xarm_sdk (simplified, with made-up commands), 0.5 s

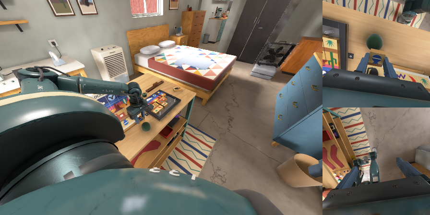R 356 -216 319, 0 0 -100, 0 -100 0, 110. L 333 415 74, 0 -1 -100, -100 0 0, 39. Base. Head 39 44. Camera 92 52 572, 56 46 -69, 64 -77 0
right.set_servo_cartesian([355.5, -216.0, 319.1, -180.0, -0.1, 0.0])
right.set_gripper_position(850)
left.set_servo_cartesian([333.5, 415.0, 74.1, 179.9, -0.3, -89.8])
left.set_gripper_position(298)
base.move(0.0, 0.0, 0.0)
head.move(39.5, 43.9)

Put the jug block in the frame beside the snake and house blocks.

right.set_servo_cartesian([356.1, -216.0, 318.8, -180.0, 0.0, 0.0])
left.set_servo_cartesian([333.9, 414.9, 74.0, 179.8, -0.3, -89.8])
left.set_gripper_position(221)
base.move(147.3, -0.2, -0.3)
